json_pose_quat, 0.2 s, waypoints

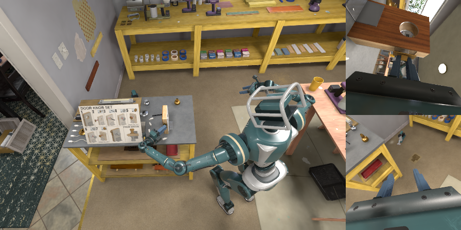R 463 -238 163, 69 34 -64, 43 -90 -1, 50. L 476 447 128, 33 -94 1, -1 1 100, 15. Base. Camera -278 701 1258, 57 -25 -78, -46 -88 -6
{"right": {"position": [0.463, -0.238, 0.163], "rotation": [0.099, -0.882, -0.199, -0.415], "gripper": 0.050}, "left": {"position": [0.476, 0.447, 0.128], "rotation": [0.701, 0.692, 0.117, 0.123], "gripper": 0.015}, "base": [0.000, 0.000, 0.000]}

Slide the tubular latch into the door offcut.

{"left": {"position": [0.483, 0.444, 0.128], "rotation": [0.702, 0.692, 0.118, 0.123], "gripper": 0.000}, "base": [0.000, 0.000, -0.001]}
